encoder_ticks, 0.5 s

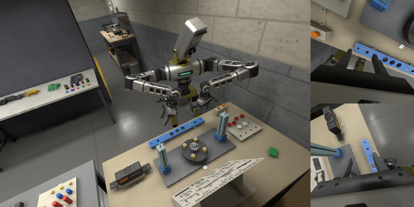R joints 116 37 -114 113 92 -102 -29, 410 -235 1011, 7 -50 -87, -99 -15 0, 60. L joints 101 31 -106 128 91 -76 -54, 304 81 924, 0 0 -100, 50 -86 0, 60. Torso joints 402. Base. Camera 1084 -258 1685, -79 -1 -61, 11 98 -16
3364,2473,756,3331,3091,885,1714,60,3197,2405,841,3507,3084,1180,1430,60,402,0,0,2048

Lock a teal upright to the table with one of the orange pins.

3364,2474,756,3333,3091,884,1715,60,3197,2405,841,3508,3084,1179,1430,60,402,18,2,2144
